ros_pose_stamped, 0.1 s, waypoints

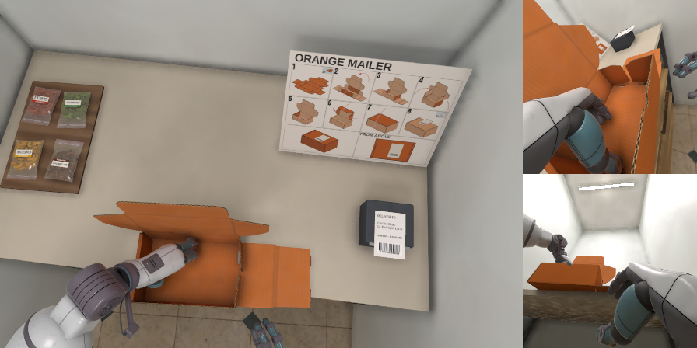R 692 -185 802, 82 56 -14, 28 -17 94, 69, tips 21 13 153, 30 103 154, 6 103 154. L 825 47 903, 2 1 -100, -73 69 -1, 77, tips 20 -9 153, 30 -106 155, 6 -106 155. Base. Camera 782 -181 1895, 31 4 -95, 12 -99 0
right_pose: {position: {x: 0.6915, y: -0.1852, z: 0.8018}, orientation: {x: 0.450, y: 0.607, z: 0.619, w: 0.214}}
right_gripper: {position: 0.0687}
right_thumb: {thumb_x: 0.0212, thumb_y: 0.0134, thumb_z: 0.1534}
right_index: {index_x: 0.0300, index_y: 0.1025, index_z: 0.1545}
right_middle: {middle_x: 0.0058, middle_y: 0.1026, middle_z: 0.1543}
left_pose: {position: {x: 0.8254, y: 0.0466, z: 0.9026}, orientation: {x: -0.397, y: 0.918, z: -0.002, w: 0.011}}
left_gripper: {position: 0.0771}
left_thumb: {thumb_x: 0.0203, thumb_y: -0.0089, thumb_z: 0.1526}
left_index: {index_x: 0.0296, index_y: -0.1064, index_z: 0.1548}
left_middle: {middle_x: 0.0059, middle_y: -0.1063, middle_z: 0.1546}
base: {forward: 0.0000, left: 0.0000, turn_left: 0.000}

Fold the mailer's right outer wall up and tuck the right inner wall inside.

right_pose: {position: {x: 0.7476, y: -0.1798, z: 0.8007}, orientation: {x: 0.450, y: 0.608, z: 0.619, w: 0.214}}
right_gripper: {position: 0.0691}
right_index: {index_x: 0.0300, index_y: 0.1027, index_z: 0.1545}
right_middle: {middle_x: 0.0058, middle_y: 0.1023, middle_z: 0.1546}
left_pose: {position: {x: 0.8253, y: 0.0482, z: 0.8924}, orientation: {x: -0.395, y: 0.919, z: -0.009, w: 0.014}}
left_gripper: {position: 0.0752}
left_thumb: {thumb_x: 0.0212, thumb_y: -0.0110, thumb_z: 0.1534}
left_middle: {middle_x: 0.0058, middle_y: -0.1065, middle_z: 0.1547}
base: {forward: 0.0003, left: -0.0001, turn_left: 0.000}
